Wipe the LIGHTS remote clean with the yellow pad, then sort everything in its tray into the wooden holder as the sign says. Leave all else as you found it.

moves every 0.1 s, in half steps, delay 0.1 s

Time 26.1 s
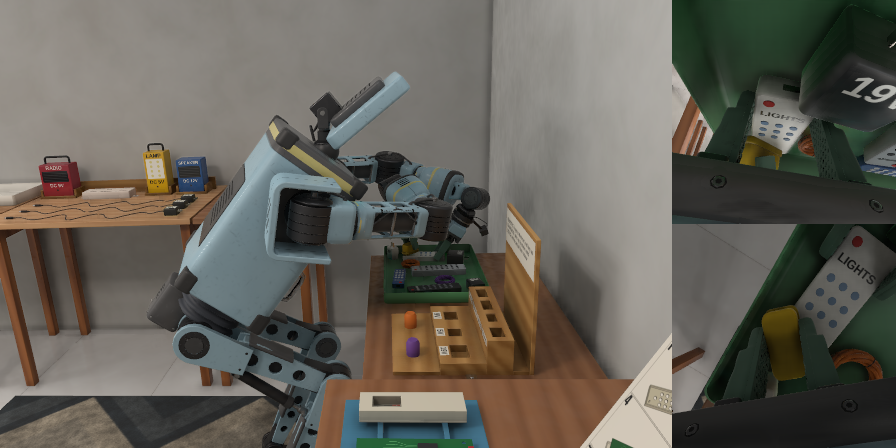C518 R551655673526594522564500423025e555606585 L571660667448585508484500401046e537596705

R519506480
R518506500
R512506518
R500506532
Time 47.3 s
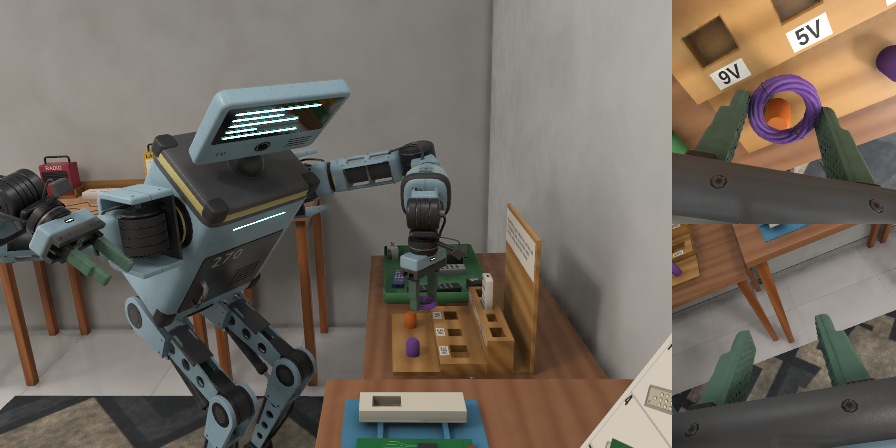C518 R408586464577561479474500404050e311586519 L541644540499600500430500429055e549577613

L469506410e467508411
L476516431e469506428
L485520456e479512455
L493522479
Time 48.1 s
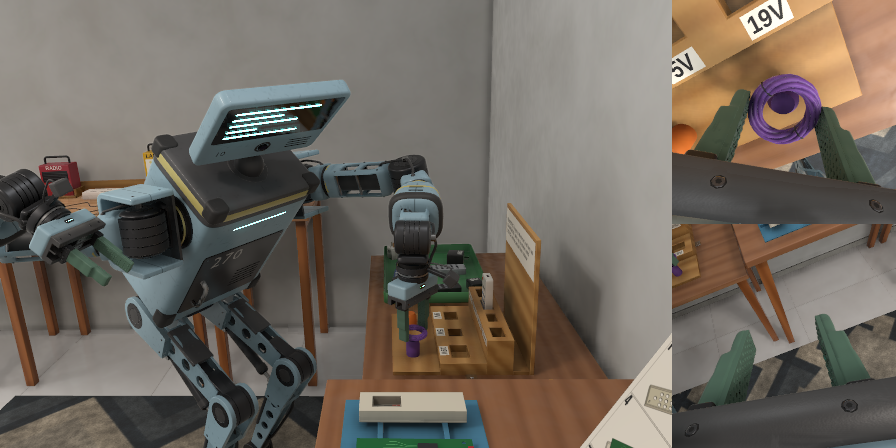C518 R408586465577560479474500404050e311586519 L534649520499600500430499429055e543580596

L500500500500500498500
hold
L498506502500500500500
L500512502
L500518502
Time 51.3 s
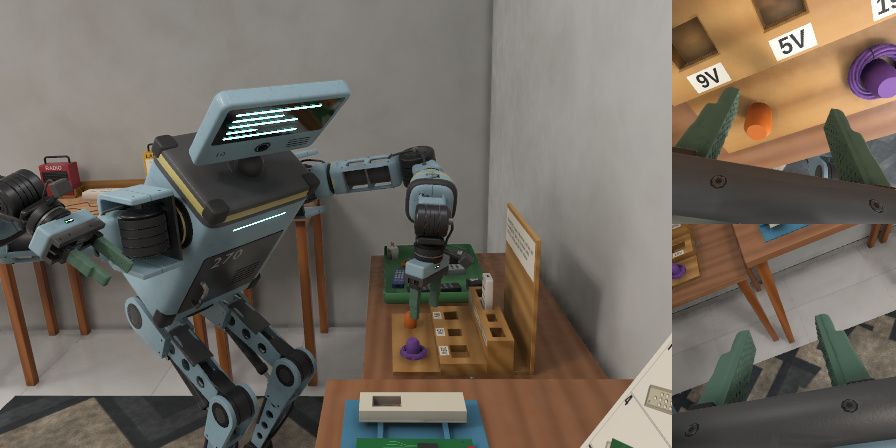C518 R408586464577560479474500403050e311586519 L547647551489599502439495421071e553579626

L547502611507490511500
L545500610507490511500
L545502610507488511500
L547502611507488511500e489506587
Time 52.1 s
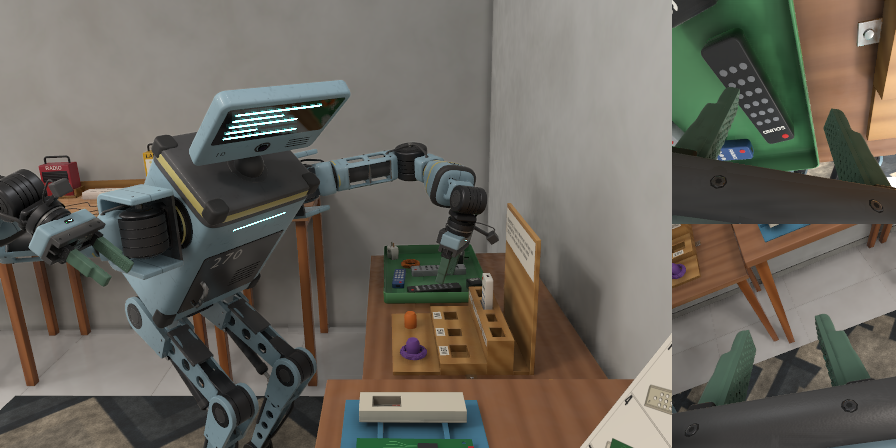C518 R408586465577560479474500404050e311586519 L567647598473596507453493412071e549583665

L545502610509490509500e482508548
L547500611509490511500e483508540
L547500611507488509500e483506536
L547502611509490509500
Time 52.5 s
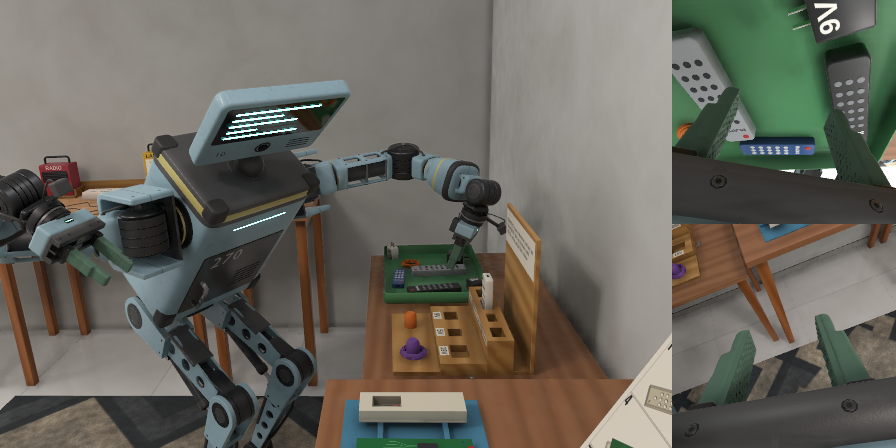C518 R408586464577560479474500404050e311586519 L577647622465593510461495408071e545585675

L545500606509490509500
L544500604509490509500
L541500594507492507500
L535500577507494505500
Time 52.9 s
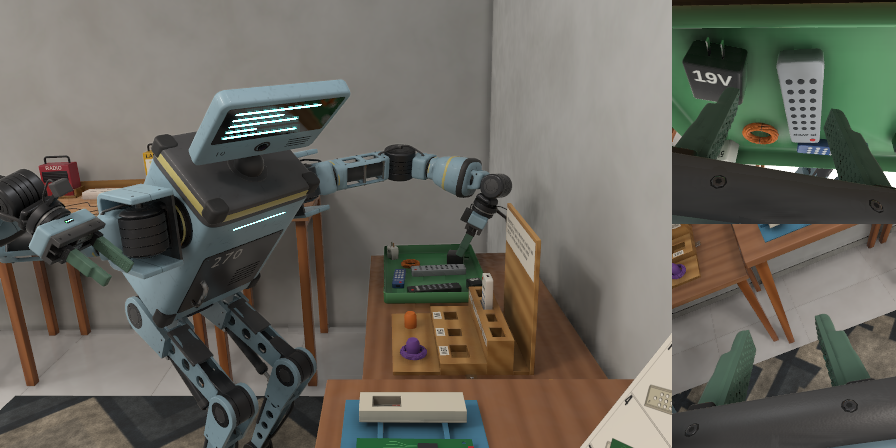C518 R408586465577560479474500404050e311586519 L587647646457590512469498405071e544587677

L524500549506496503500
L510500519
hold
hold
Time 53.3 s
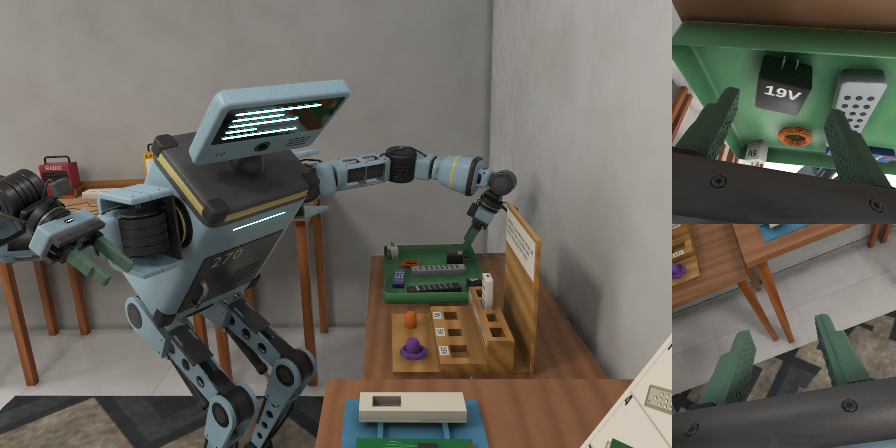C518 R408586465577560479474500404050e311586519 L591647655455588513471500404071e544587676

L500500498500500500500
L500504500
L494520501
L487536504500502500500
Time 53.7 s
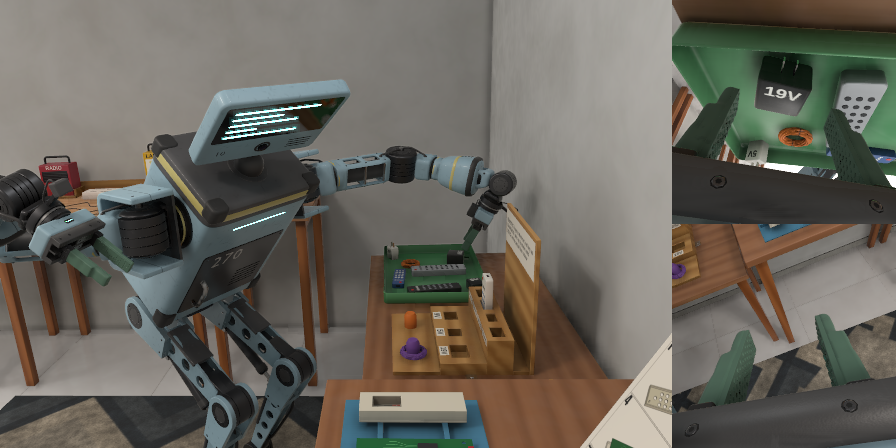C518 R408586464577560479474500404050e311586519 L590649655455588513471500404071e544588677

L483542506e495504511
L481544506
L483538504
L485528504
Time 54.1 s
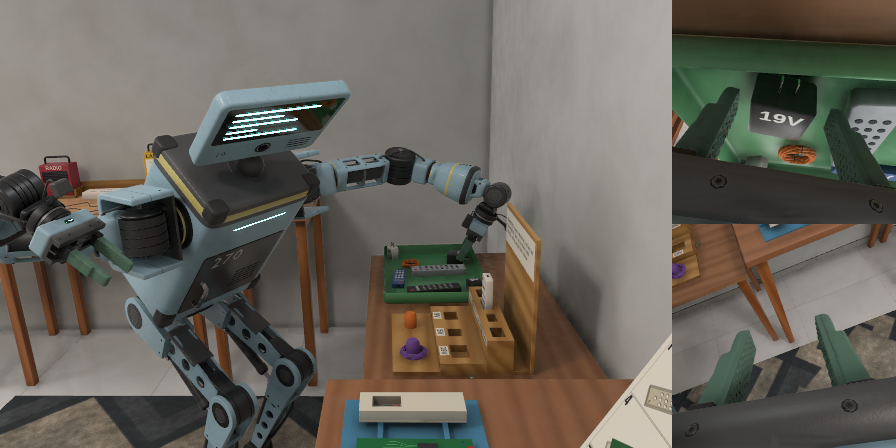C518 R408586465577561479474500404050e311586519 L586659657455588514470500404071e543590679

L492514503
hold
hold
L500500500500500500468
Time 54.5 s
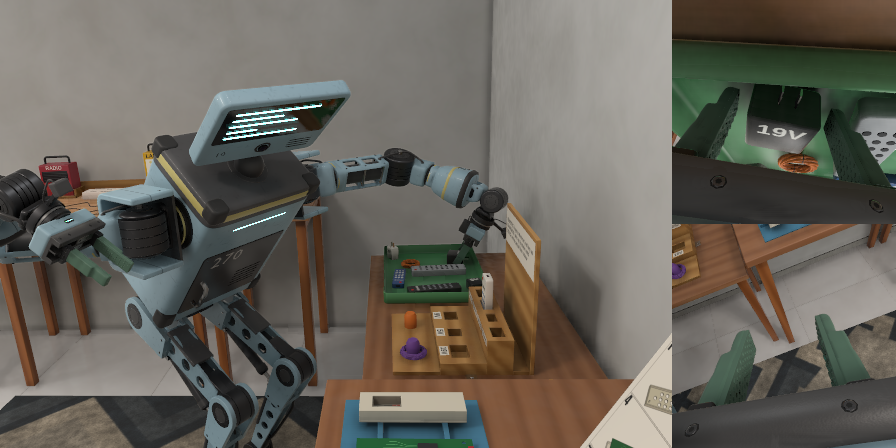C518 R408586464577560479474500404050e311586519 L585660657455588514470500404071e542590680

hold
hold
hold
hold
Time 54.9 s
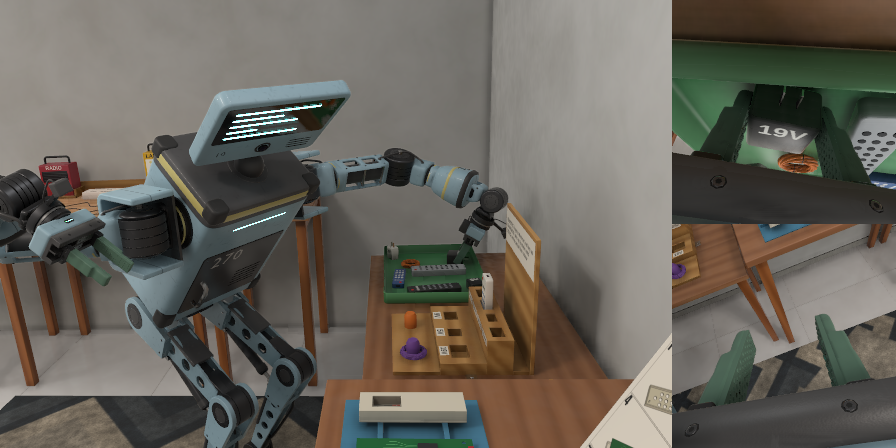C518 R408586464577560479474500404050e311586519 L585660657455588514470500404050e542590680

hold
L500478500
L500454498
L494442485500500496500
L486442468499500490500
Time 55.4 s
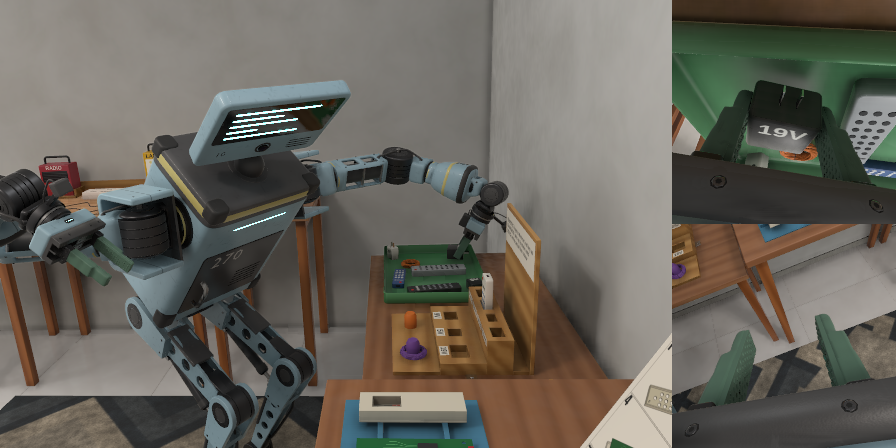C518 R408586465577560479474500404050e311586519 L585651654458590514470501404050e541588682

L477452445498500482500
L469466424497498473500
L461480405498496468500
L455490394496496465500e497490508
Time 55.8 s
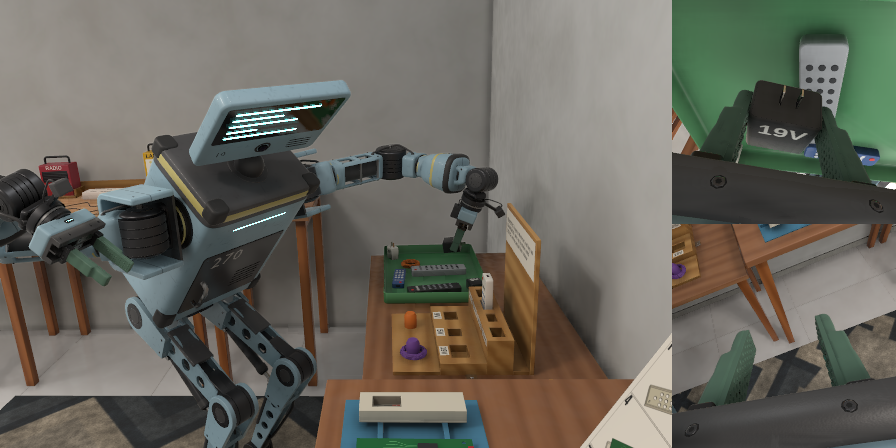C518 R408586465577560479474500404050e311586519 L578644639475596512472505404050e538587687

L453492389494496463500e503488494
L458492386493496461500e515486480
L462494384492496463500
L468494383492496463500
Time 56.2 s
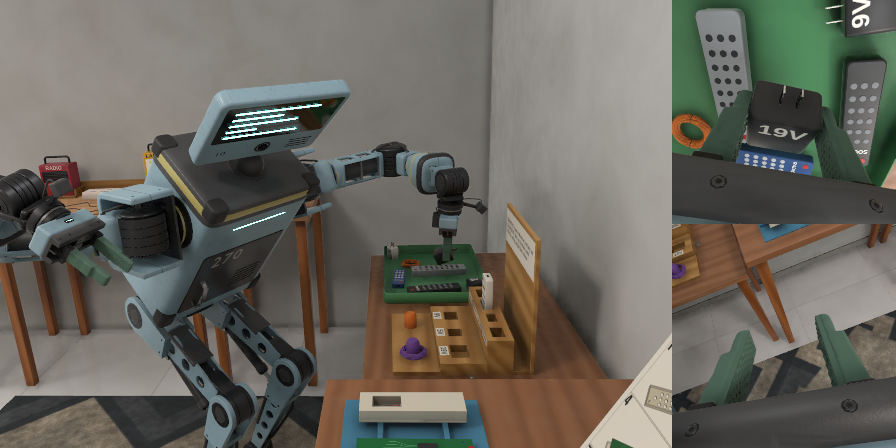C518 R408586465577560479474500404050e311586519 L569643614503600507477508403050e541584683

L476498382494496463500
L485498379492496463500e544472403
L491500376493496461500
L493498376493496461500
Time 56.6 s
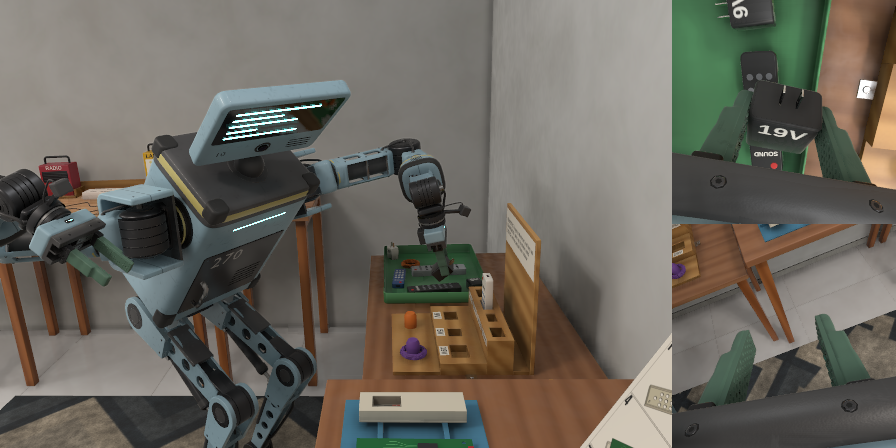C518 R408586465577561479474500404050e311586519 L565642587532595503482509402050e550579662

L493500376491496463500
L493498376491496463500
L493498376491496461500e501492359
L493496374491498461500
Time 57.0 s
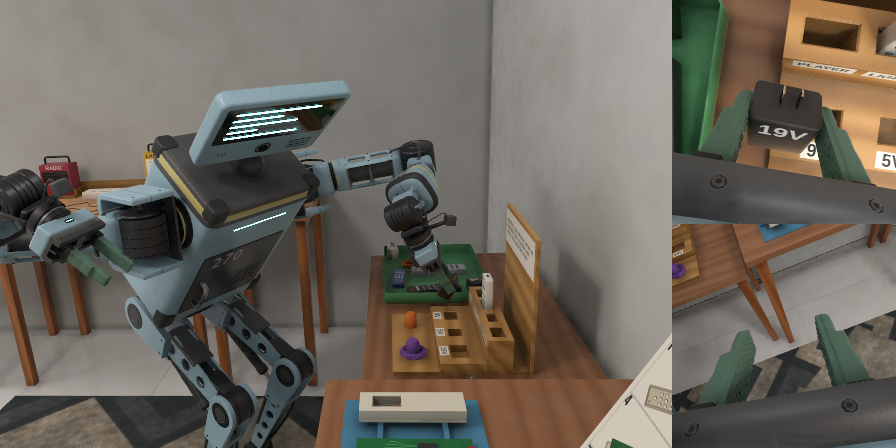C518 R408586465577561479474500404050e311586519 L563642559558582499488507401050e553577632

L493496376491498461500
L491498378491496463500
L491496380491498463500
L492498384492498465500
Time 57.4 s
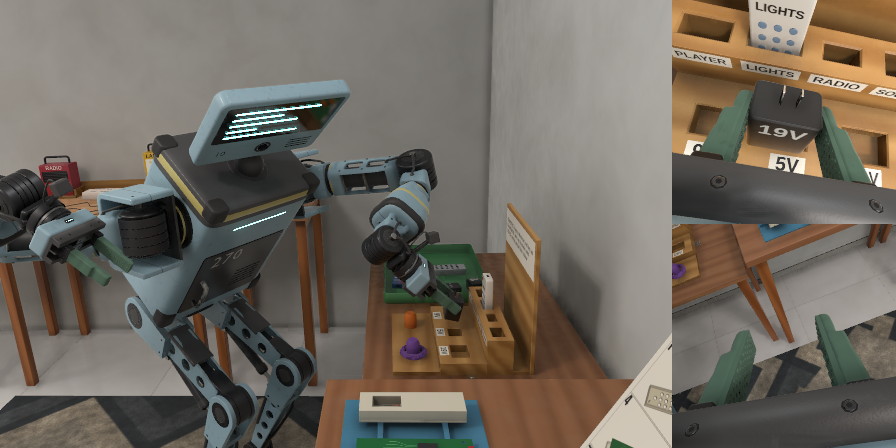C518 R408586464577561479474500404050e311586519 L560642532578562495491503400050e546581602

L494506405494498469500e445524403
L495514427495500475500e451524425
L499518456496500485500
L503520478497498492500
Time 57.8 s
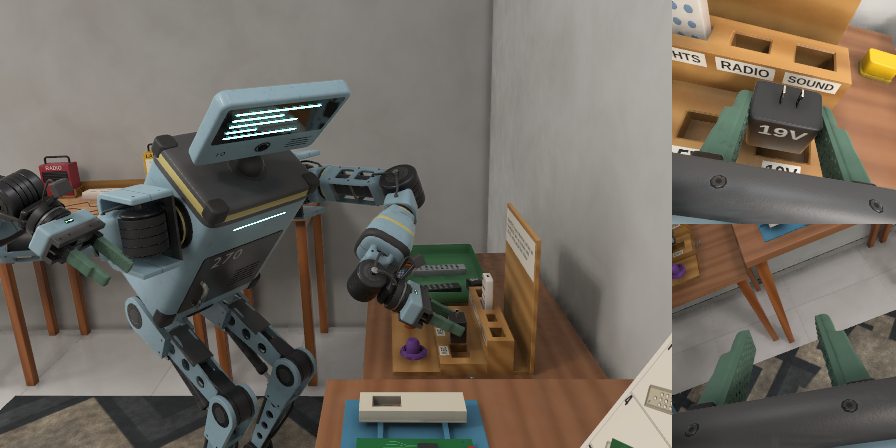C518 R408586464577561479474500404050e311586519 L558645515588547493492500400050e535586584

L505514493
hold
hold
hold
hold
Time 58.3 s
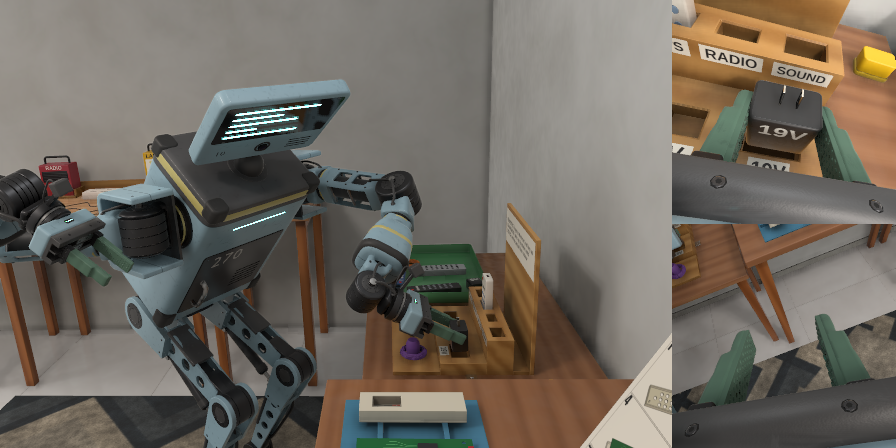C518 R408586464577560479474500404050e311586519 L559646514589545493493500400050e534588583

L500500502
L500504502
L502510500500500498500
L502516500
L500522500500502498500
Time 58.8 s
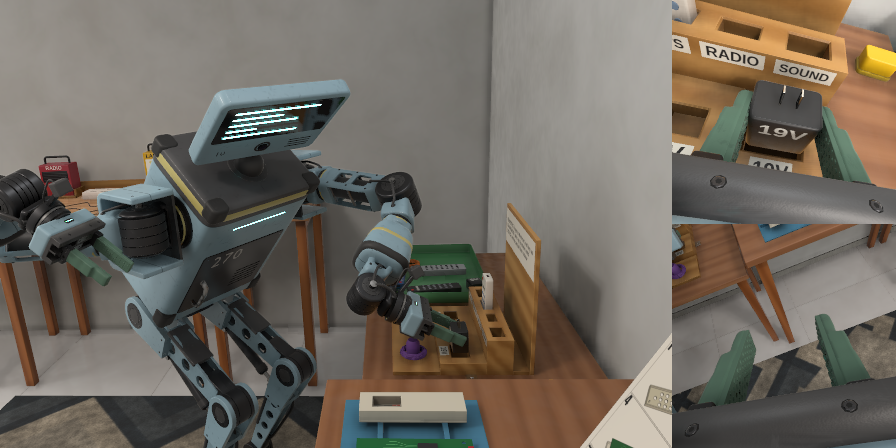C518 R408586464577560479474500404050e311586519 L559649514589544493493500400050e534590583

L500524500
L500524500
L500518500
hold
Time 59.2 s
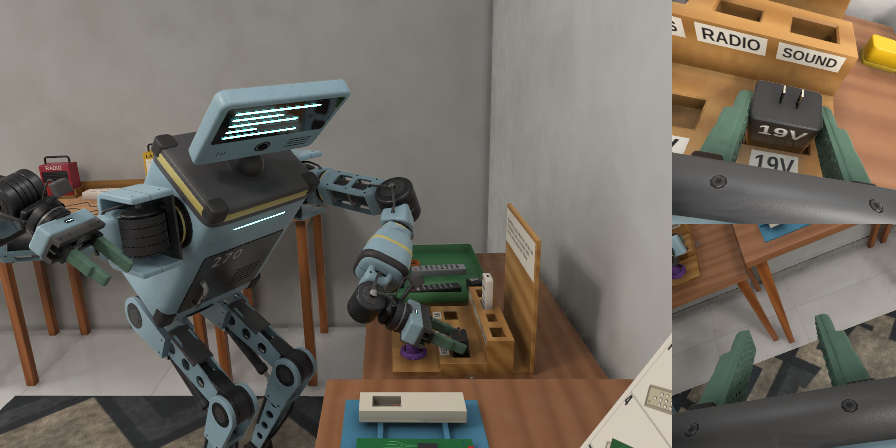C518 R408586465577560479474500404050e311586519 L559652514589545492492500400050e534592583

hold
hold
L500510500500500498500
L500510500500500502500
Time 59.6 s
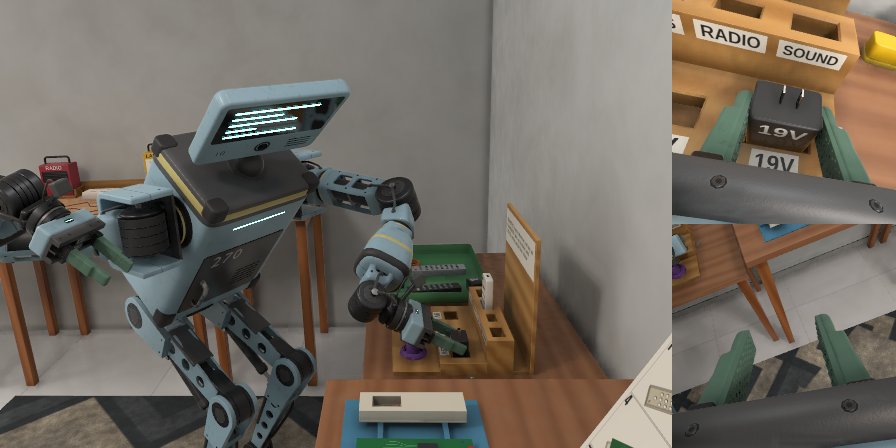C518 R408586465577560479474500404050e311586519 L559653514588546493491500400050e534592583

L502508500500498504500
L502506500499498506500
L502504500501500506500
L502500500501500506500
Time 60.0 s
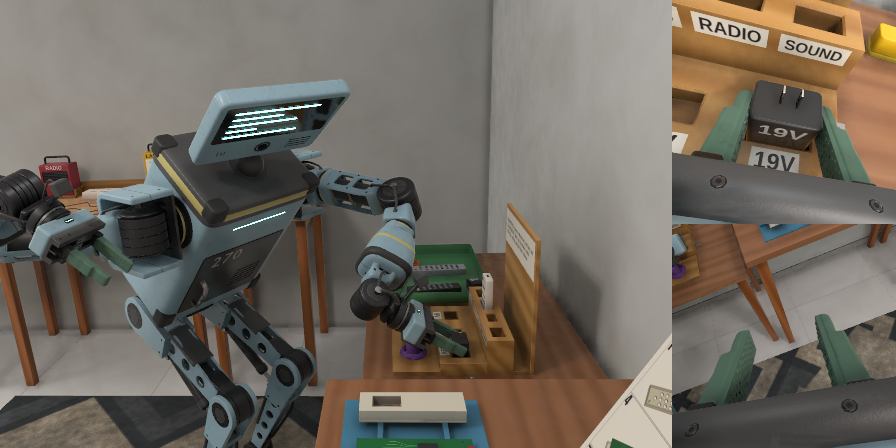C518 R408586464577560479474500404050e311586519 L560654514586551493492500400050e535592584

L502498500
hold
hold
L500500500500500500510
hold
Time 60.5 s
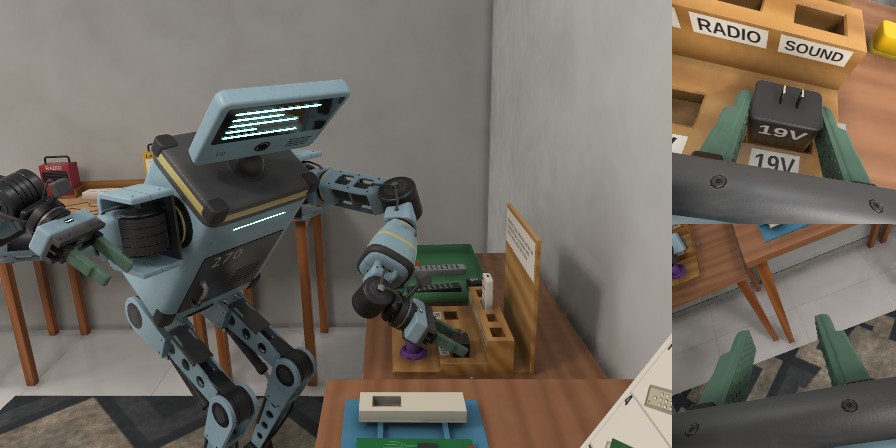C518 R408586464577560479474500404050e311586519 L560654514585552493492500400052e535592584

hold
hold
L498500500
L494494501
L488486503
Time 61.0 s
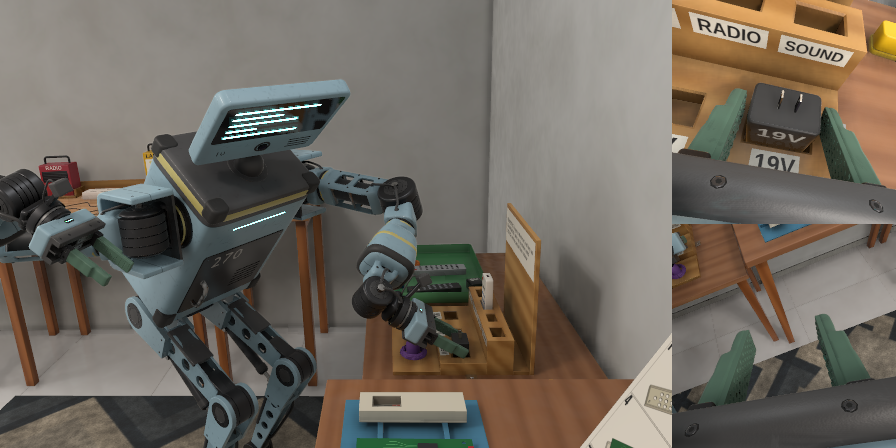C518 R408586465577560479474500404050e311586519 L560654514585552493492500400060e535592584

L479474505500498502500
L471466510499496506519
L470466531496492514500e516470520
L473474555495484524500e529474540
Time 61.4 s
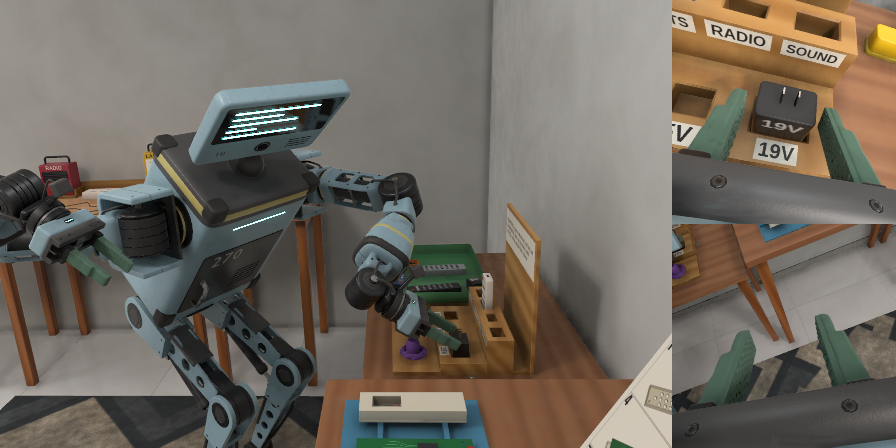C518 R408586464577560479474500404050e311586519 L554648516583555494494499400071e537587586

L480488582495474538500e541488559
L487502605496464548500e550498583
L491508620498456552500e549504593
L493510626500452552500e542492598
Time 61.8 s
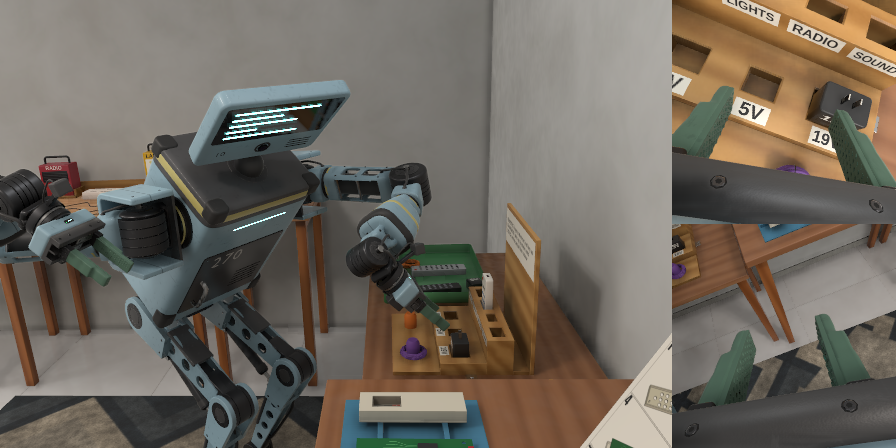C518 R408586464577560479474500403050e311586519 L550646535563577508517497401079e547586603

L492510628503450545500e536492601
L493506626504448537500e528504598
L495506626503448527500e522500603
L499504627502450516500e513482606
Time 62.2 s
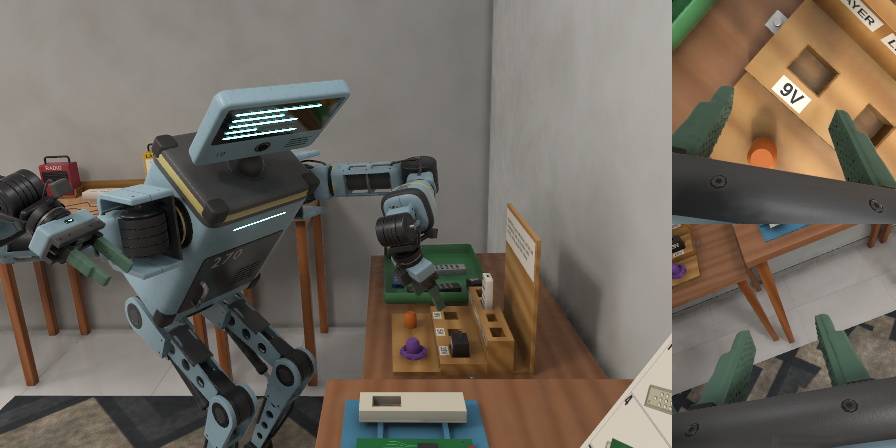C518 R408586464577560479474500404050e311586519 L549647563530592526551508414079e553585626

L500504627501452508500e506488614
L500504627500452502500e498502615
L500504627500454500500e489508622
L501504625502454498500e480510616
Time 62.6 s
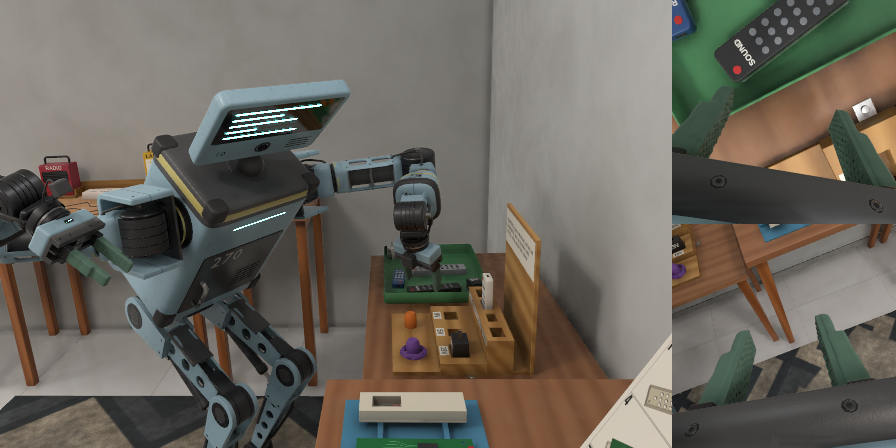C518 R408586464577560479474500403050e311586519 L549648591514593533578510438079e553584651

L501504623502454496500e470510613
L501502623503454494500
L501502623503456492500
L501502621505456493500
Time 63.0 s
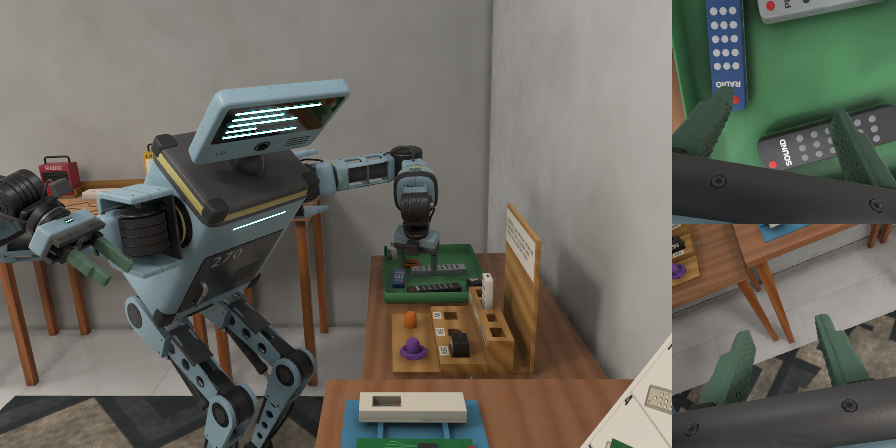C518 R408586464577560479474500403050e311586519 L549648618505593538595507469079e544587678

L502502617505458493500
L502502611505460493500
L502502595505466493500
L501502573505474495500
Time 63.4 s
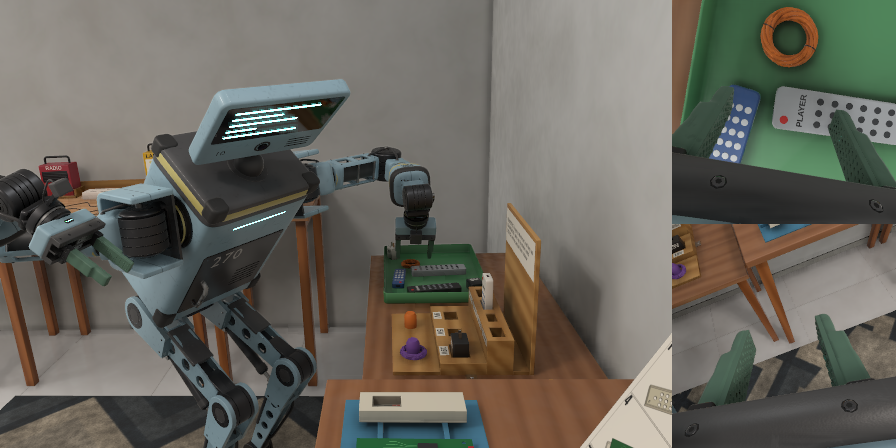C518 R408586465577560479474500403050e311586519 L550649644498591541600502501079e529591697

L501500540504486497500
hold
L500500500500500500500
hold
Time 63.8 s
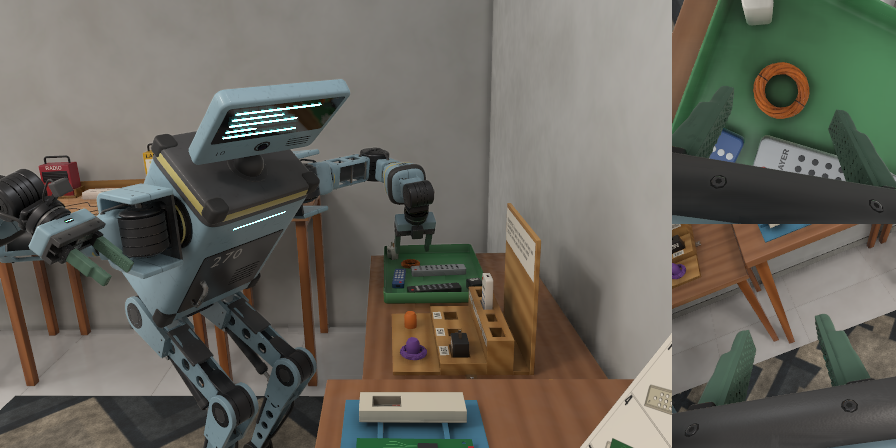C518 R408586464577560479474500404050e311586519 L550649651496591542600500510079e525591700

L500502500
L499518506
L498534514
L498542520
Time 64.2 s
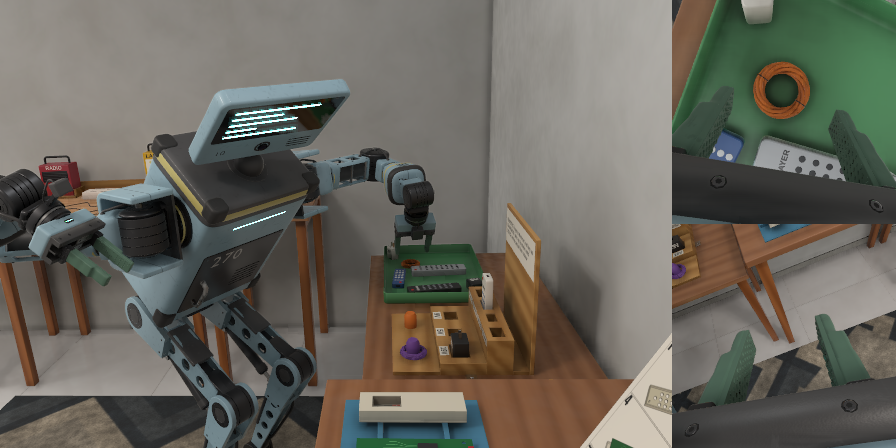C518 R408586464577560479474500404050e311586519 L550652652496591542600500510079e524591701

L498542520
L498536516
L499528512
L497516508
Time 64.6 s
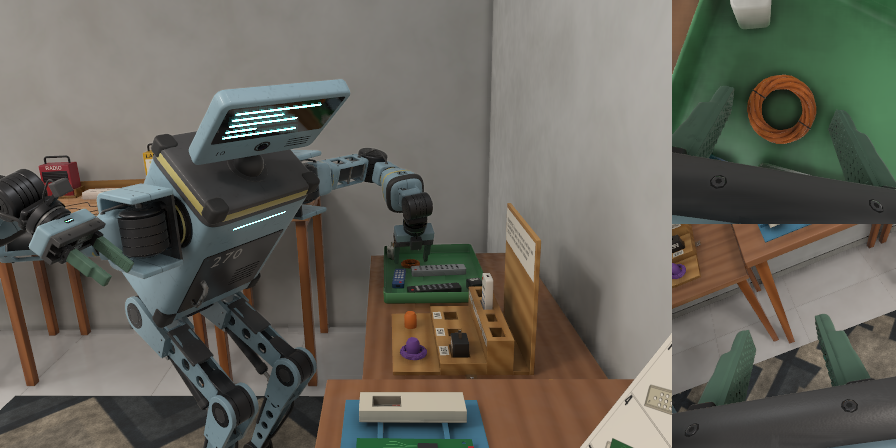C518 R408586465577560479474500404050e311586519 L549660656496591542600500509079e523592703

hold
L500500498
hold
L500500500500500500475
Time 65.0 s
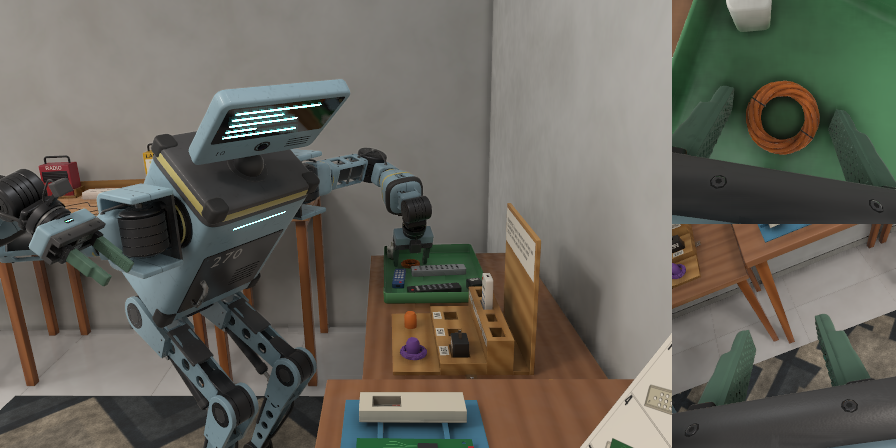C518 R408586465577560479474500404050e311586519 L549662657496591542600500509079e523592703

L500500500
hold
hold
L500500500500500500497
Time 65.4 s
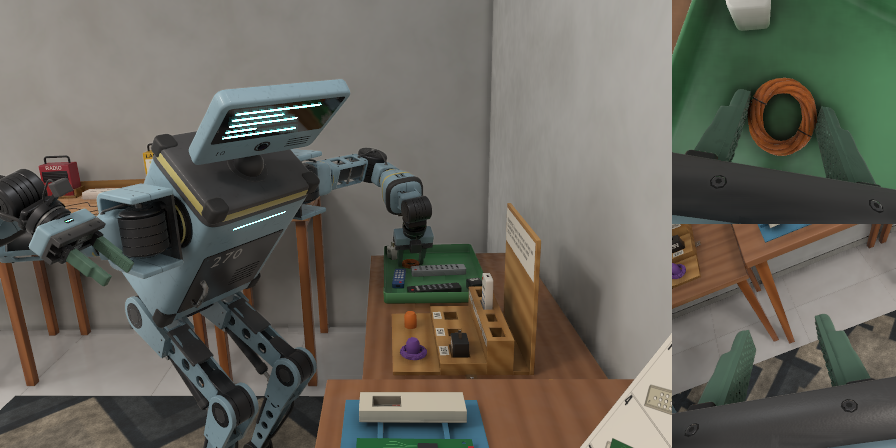C518 R408586465577560479474500404050e311586519 L549662657496591542600500509054e523592703

hold
hold
hold
L500478500
L500454498
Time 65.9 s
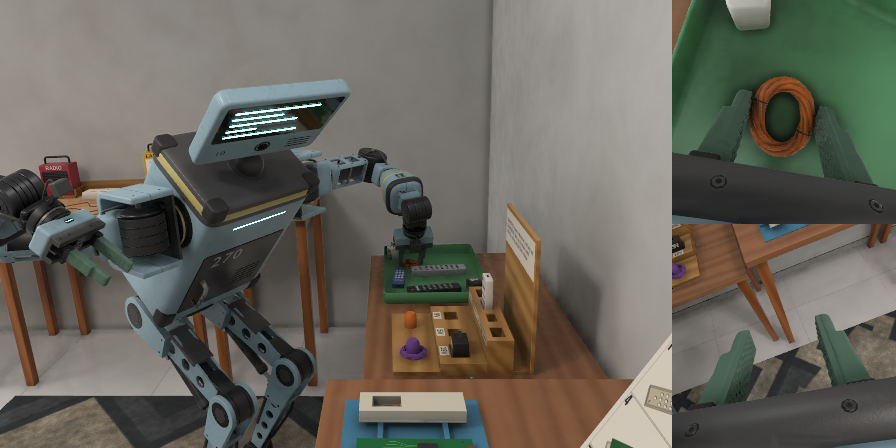C518 R408586465577560479474500404050e311586519 L549661657496591542600500509052e522592703

L500444486498506502500e496502501
L498446469496516503500e509502493
L495456443494528503500
L492468418489538505500
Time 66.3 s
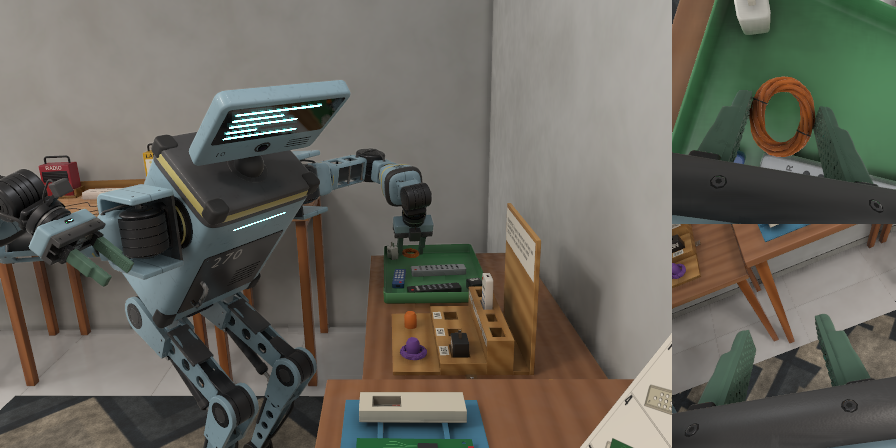C518 R408586465577561479474500404050e311586519 L549648650499592539600502497052e525592701

L490482398489548505500
L488494384487556504500
L487498377489558505500e569482418
L487498377490558501500e564478405
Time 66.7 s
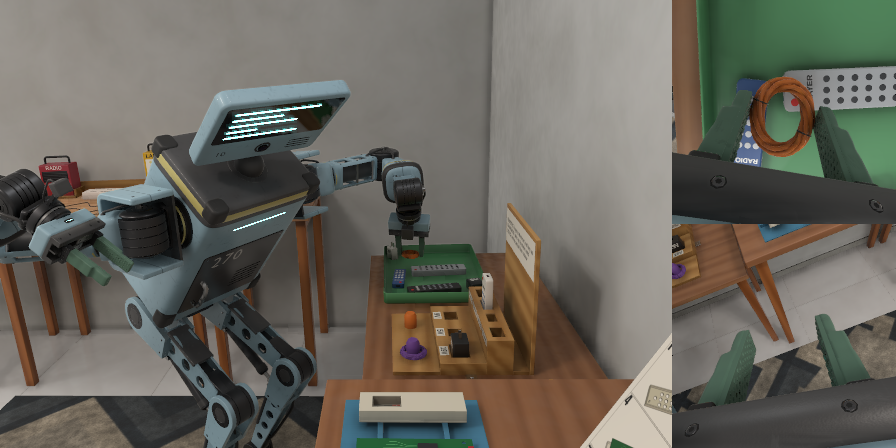C518 R408586464577561479474500404050e311586519 L546646628509595530593503463052e539588686

L489496378492560499500e558478402
L489496378494560497500e551484395
L487496377495560495500e541484392
L487496377497560496500e532486387
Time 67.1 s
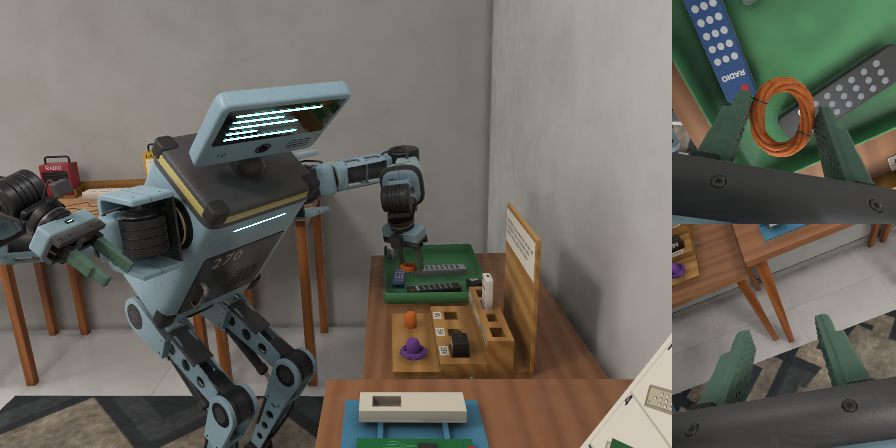C518 R408586464577561479474500404050e311586519 L543645601522596519566500425052e550584662

L489496378499560494500e522488384
L489496378501558490500e516490387
L488496382501556488500e505488390
L488498386503554488500e499492397
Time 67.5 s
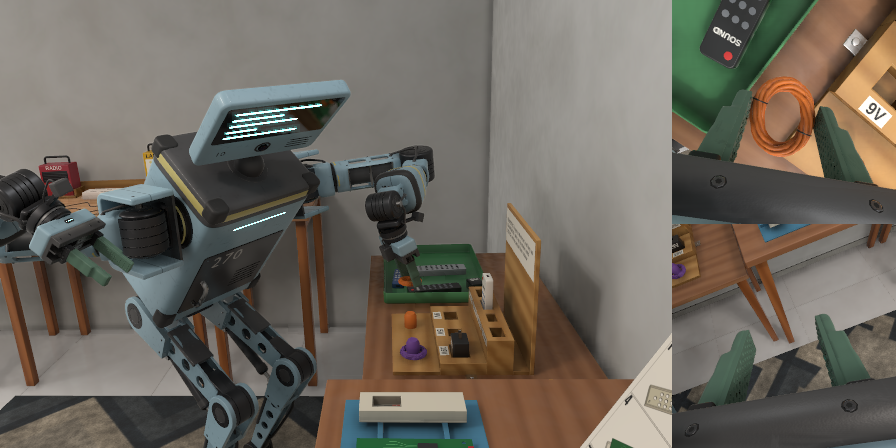C518 R408586464577561479474500404050e311586519 L540644574533594507527498404052e554581637

L492506404503546488500e494496417
L493516429503534490500
L497520455501522494500
L499522478500512496500
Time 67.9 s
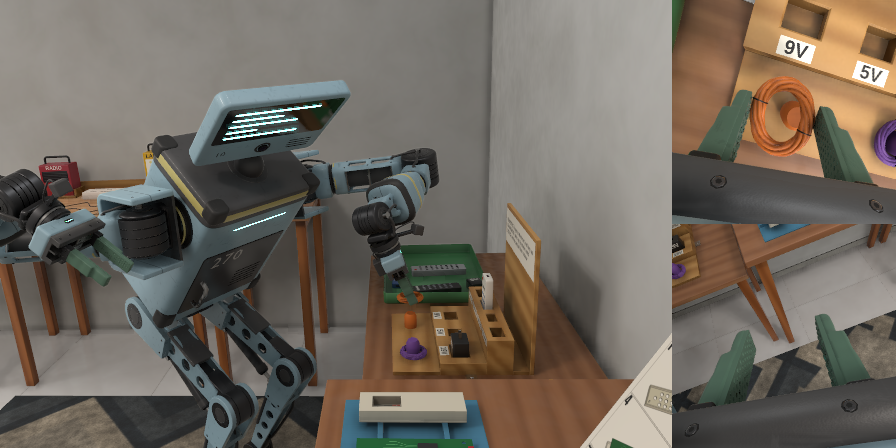C518 R408586464577561479474500404050e311586519 L538647554541591497494500400052e552582622

L501514492
hold
hold
hold
hold
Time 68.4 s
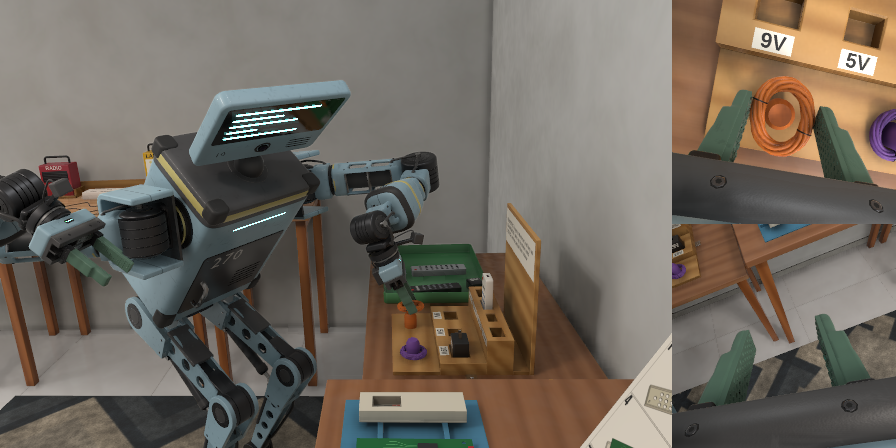C518 R408586465577560479474500404050e311586519 L538649553542591496492500400052e552583621

L498506500
L498512500498500502500
L500518500
L500522500
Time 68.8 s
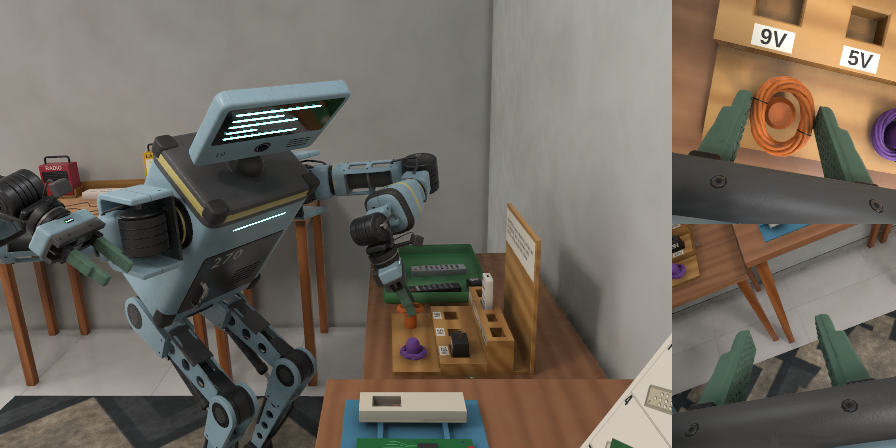C518 R408586465577560479474500404050e311586519 L538652553541591496492499400052e552584621

L500530500
L500536500
L500534498
L500524498
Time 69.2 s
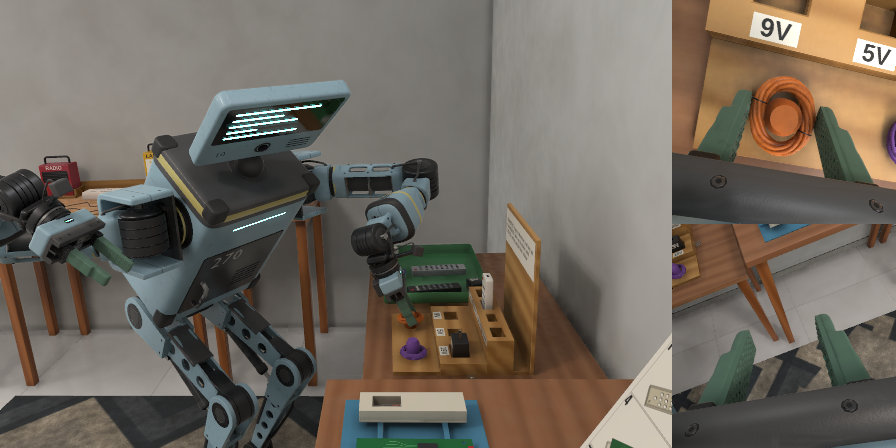C518 R408586465577560479474500404050e311586519 L538658553541591496492499400052e552589620

L500512498
hold
hold
hold
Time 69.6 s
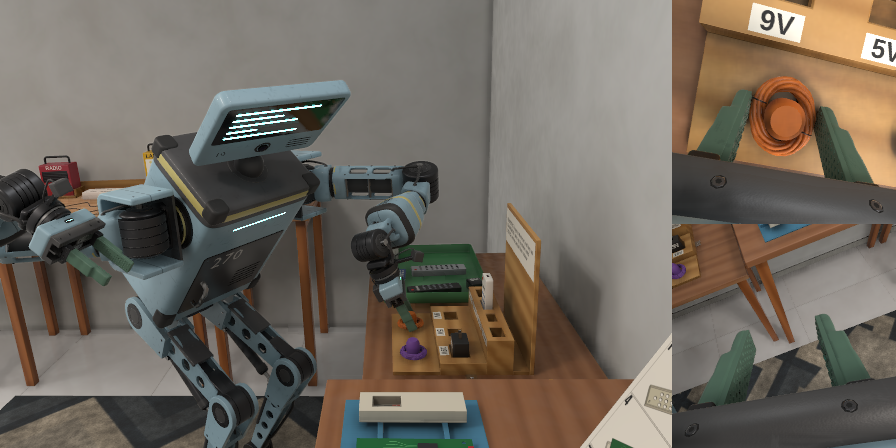C518 R408586465577560479474500404050e311586519 L538660553541591496492499400053e552589620

L500500498500500500510
hold
hold
hold
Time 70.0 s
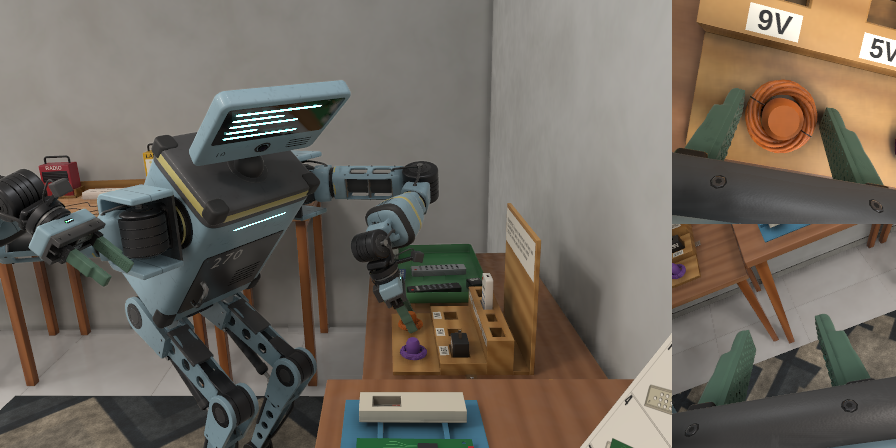C518 R408586464577560479474500404050e311586519 L538660552542591496492499400063e552590619

L498494502
L496486501
L492474503e500480502
L487460506498496502500e500474504
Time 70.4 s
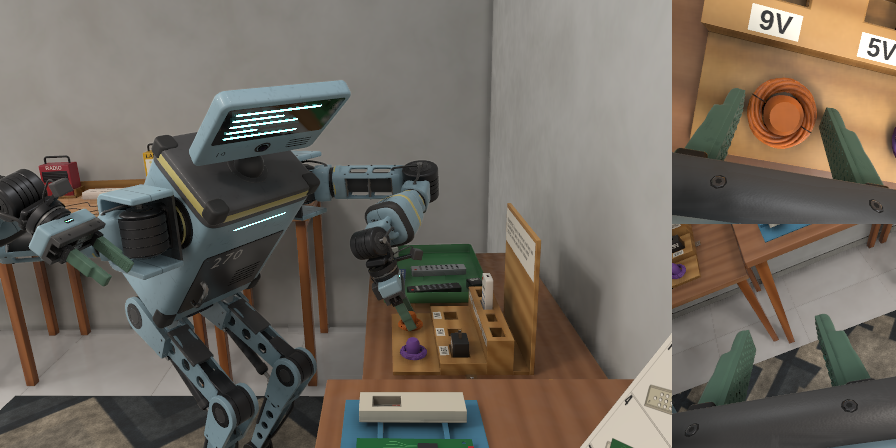C518 R408586464577560479474500404050e311586519 L536655553541591496492499400063e552587620

L486454516493488505491e504476521
L488458535487476510500
L491464553480460516500
L499478570475444523500
